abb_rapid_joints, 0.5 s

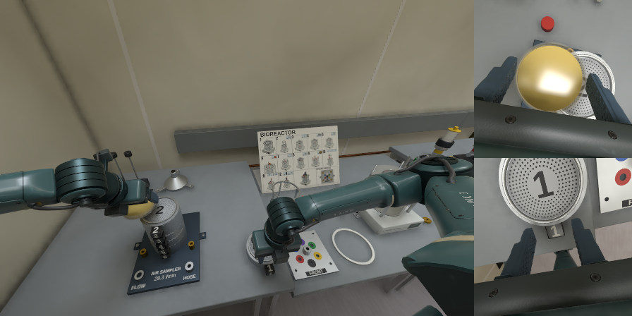R joints 73 58 -102 133 -121 77 90, 321 -204 64, 11 -2 -99, -18 -98 0, 45. L joints 102 39 -108 113 -119 63 74, 518 116 202, 54 -10 -84, -17 -99 1, 85. Torso joints 484. Base. Camera 113 -30 571, 78 -28 -56, -34 -94 0
T_ROB_R: MoveAbsJ [73.2,58.0,-101.6,132.7,-120.9,77.5,90.2], vmax, fine, tool0;
T_ROB_R: g_MoveTo 45.3;
T_ROB_L: MoveAbsJ [101.8,38.8,-108.5,113.3,-118.6,63.5,74.4], vmax, fine, tool0;
T_ROB_L: g_MoveTo 84.9;
Set_torso [484.0];
Set_base [0.0,0.0,0.0];

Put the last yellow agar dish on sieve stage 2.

T_ROB_R: MoveAbsJ [73.2,57.9,-101.6,132.7,-120.9,77.6,90.3], vmax, fine, tool0;
T_ROB_L: MoveAbsJ [100.9,35.1,-107.3,112.9,-118.9,65.0,77.5], vmax, fine, tool0;
T_ROB_L: g_MoveTo 83.2;
Set_base [0.0,-0.3,0.0];
